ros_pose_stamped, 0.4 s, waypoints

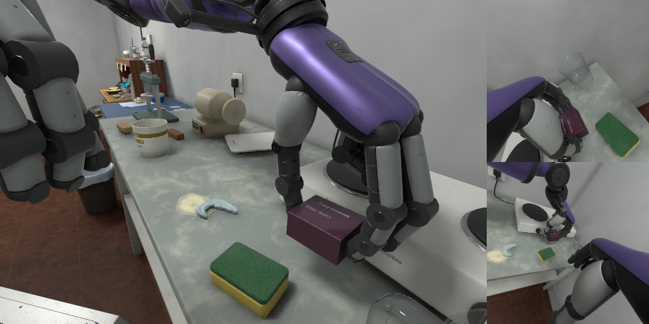R 654 -110 230, 0 0 -100, 100 0 0, 168, tips 26 -19 216, 37 182 218, 7 183 219, -22 184 213, -49 181 180. L 973 26 100, 0 1 -100, -81 59 0, 73, tips 27 -32 217, 41 -131 219, 11 -131 219, -17 -75 98, -39 -73 89. Camera 928 -272 306, -20 89 -40, 98 22 0
right_pose: {position: {x: 0.6537, y: -0.1104, z: 0.2298}, orientation: {x: -0.707, y: -0.707, z: 0.000, w: 0.001}}
right_gripper: {position: 0.1680}
right_thumb: {thumb_x: 0.0262, thumb_y: -0.0185, thumb_z: 0.2162}
right_index: {index_x: 0.0369, index_y: 0.1823, index_z: 0.2183}
right_middle: {middle_x: 0.0069, middle_y: 0.1831, middle_z: 0.2193}
right_ring: {ring_x: -0.0219, ring_y: 0.1838, ring_z: 0.2128}
right_little: {little_x: -0.0491, little_y: 0.1807, little_z: 0.1800}
left_pose: {position: {x: 0.9730, y: 0.0259, z: 0.0996}, orientation: {x: -0.455, y: 0.890, z: 0.003, w: 0.001}}
left_gripper: {position: 0.0729}
left_thumb: {thumb_x: 0.0267, thumb_y: -0.0323, thumb_z: 0.2173}
left_index: {index_x: 0.0411, index_y: -0.1314, index_z: 0.2190}
left_middle: {middle_x: 0.0111, middle_y: -0.1313, middle_z: 0.2189}
left_ring: {ring_x: -0.0173, ring_y: -0.0750, ring_z: 0.0982}
left_little: {little_x: -0.0388, little_y: -0.0734, little_z: 0.0889}

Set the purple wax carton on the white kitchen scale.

right_pose: {position: {x: 0.6533, y: -0.1097, z: 0.2300}, orientation: {x: -0.707, y: -0.707, z: 0.000, w: 0.001}}
left_pose: {position: {x: 0.8644, y: 0.1288, z: 0.0990}, orientation: {x: -0.452, y: 0.892, z: 0.003, w: 0.003}}
left_gripper: {position: 0.0584}
left_thumb: {thumb_x: 0.0277, thumb_y: -0.0472, thumb_z: 0.2155}
left_index: {index_x: 0.0408, index_y: -0.1245, index_z: 0.2182}
left_middle: {middle_x: 0.0109, middle_y: -0.1227, middle_z: 0.2168}
left_ring: {ring_x: -0.0175, ring_y: -0.0755, ring_z: 0.0981}
left_little: {little_x: -0.0377, little_y: -0.0727, little_z: 0.0889}
